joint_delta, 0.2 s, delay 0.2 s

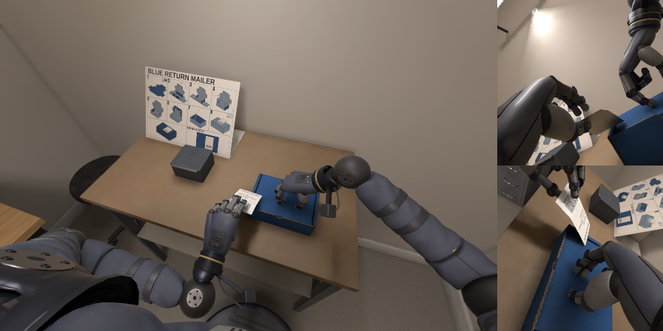R joints 48 29 -60 105 67 -69 -18, 458 -4 82, 0 0 -100, 18 98 0, 25, tips 16 27 125, 24 67 126, 7 66 125, -10 40 66, -21 39 60. L joints 17 46 -90 130 -83 -89 96, 378 127 128, 89 -1 -45, -45 0 -89, 13, tips 15 -33 125, 24 -61 126, 6 -61 125, -10 -40 66, -21 -39 60. Torso joints 724. Base. Head 17 49. Camera 123 23 613, 63 20 -75, 30 -96 0

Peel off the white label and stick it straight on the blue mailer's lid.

R522534527531544467502533t499485500i500515500m499519500r500500500l500500500 L500499499501499499497547t500529497i500481499m500481500r500500500l500500500 B500500500
